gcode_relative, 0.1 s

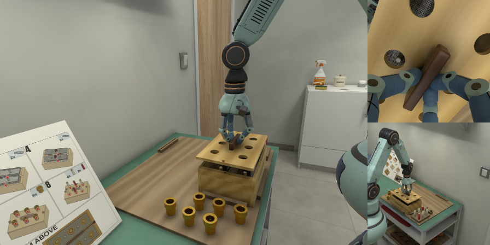R 357 180 150, 0 0 -100, 96 26 0, 7, tips 0 -18 146, 6 6 142, -6 6 142. Base. Camera 42 701 399, 68 -66 -30, -71 -71 -5

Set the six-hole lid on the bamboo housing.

G91 G1 X-0.8 Y-0.6 Z-4.6 A0.0 B0.0 C0.0 S13.8
